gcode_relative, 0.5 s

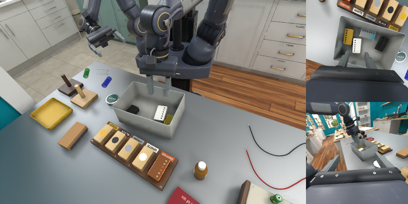R 383 -167 177, 48 86 -15, 86 -50 -10, 110. L 529 103 116, 20 2 -98, 11 -99 0, 46. Camera 889 276 502, -59 -34 -74, -38 92 -12

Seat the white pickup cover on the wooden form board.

T2 G91 G1 X-0.6 Y0.5 Z-32.6 A-0.2 B0.2 C0.3 S46.4
